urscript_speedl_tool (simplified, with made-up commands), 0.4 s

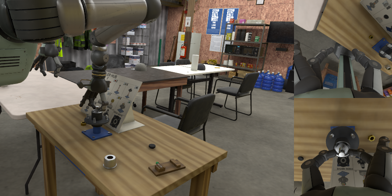R -203 343 977, -4 100 -6, -72 1 69, 26, tips 0 -25 129, 23 92 138, 0 19 131, -23 92 138. L -471 223 1143, 0 100 -1, 96 0 -28, 47, tips 0 33 145, 23 -102 129, 0 -32 147, -23 -102 129. Base. Camera 459, 2 27 96, 100 -6 0

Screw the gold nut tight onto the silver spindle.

right: speedl(in_tool([0.000, 0.000, 0.000, 0.00, 0.00, 0.00]), a=5)
right: rq_move(170)
right: set_thumb([0.000, -0.014, 0.000])
right: set_index([0.000, 0.024, -0.020])
right: set_middle([0.000, 0.019, 0.000])
right: set_ring([0.000, 0.025, -0.022])
left: speedl(in_tool([0.000, 0.000, 0.000, 0.00, 0.00, 0.00]), a=5)
left: rq_move(158)
left: set_thumb([0.000, 0.000, 0.000])
left: set_index([0.000, 0.000, 0.000])
left: set_middle([0.000, 0.000, 0.000])
left: set_ring([0.000, 0.000, 0.000])
set_base([0.000, 0.000, 0.000])
